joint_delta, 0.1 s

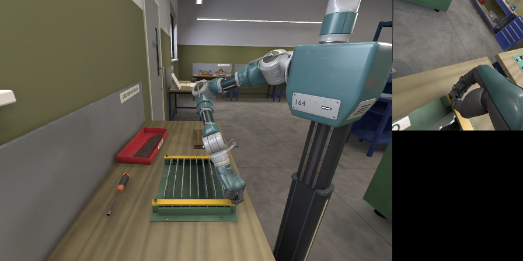R joints 44 61 -92 120 75 -38 -47, 275 -97 58, 0 -2 -100, -14 99 -2, 0, tips 14 39 123, 23 51 124, 6 58 124, -10 42 57, -22 42 51. Torso joints 877. Base. Camera 676 290 553, -48 -79 -38, -86 51 2

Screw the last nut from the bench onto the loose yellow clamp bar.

R374524592549242541831499t503511496i499497499m500496498r500501499l500500500 B500500500
